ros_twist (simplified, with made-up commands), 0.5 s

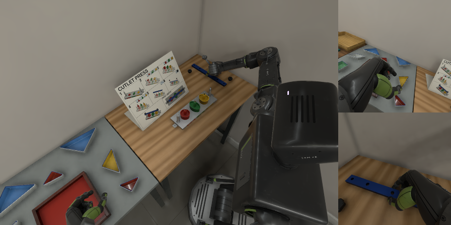R 331 -726 15, 42 -23 -88, -50 -86 -2, 12, tips 16 27 124, 17 64 126, 6 44 69, -10 40 62, -21 40 56. L 523 253 323, 14 -75 -64, -98 -18 -1, 18, tips 15 -24 124, 15 -70 126, 7 -44 74, -10 -40 66, -21 -39 59. Base. Camera 245 258 886, 24 -53 -81, -94 -32 -6

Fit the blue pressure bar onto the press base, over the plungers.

right_twist: {linear: {x: 0.000, y: 0.002, z: 0.064}, angular: {x: 0.01, y: 0.01, z: 0.02}}
right_gripper: {position: 0.000}
right_thumb: {thumb_x: 0.000, thumb_y: 0.000, thumb_z: 0.000}
right_index: {index_x: 0.000, index_y: 0.000, index_z: 0.000}
right_middle: {middle_x: 0.000, middle_y: 0.000, middle_z: -0.010}
right_ring: {ring_x: 0.000, ring_y: 0.002, ring_z: -0.007}
right_little: {little_x: -0.002, little_y: 0.002, little_z: -0.007}
left_twist: {linear: {x: 0.001, y: -0.001, z: 0.000}, angular: {x: 0.00, y: 0.00, z: 0.00}}
left_gripper: {position: 0.017}
left_thumb: {thumb_x: 0.000, thumb_y: 0.000, thumb_z: 0.000}
left_index: {index_x: 0.000, index_y: 0.000, index_z: 0.000}
left_middle: {middle_x: 0.000, middle_y: 0.000, middle_z: 0.000}
left_ring: {ring_x: 0.000, ring_y: 0.000, ring_z: 0.000}
left_little: {little_x: 0.000, little_y: 0.000, little_z: 0.000}
cmd_vel: {linear: {x: 0.000, y: 0.000}, angular: {z: 0.000}}
